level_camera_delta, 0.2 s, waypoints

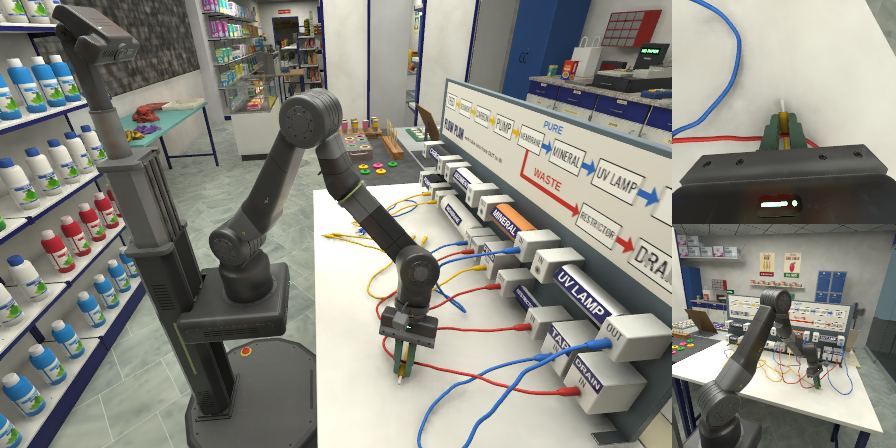R 113 620 442, -13 93 -34, -93 0 37, 12. Base. Camera 635, -2 51 86, 100 5 0

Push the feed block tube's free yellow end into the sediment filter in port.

R499496500500500500488 B500500500
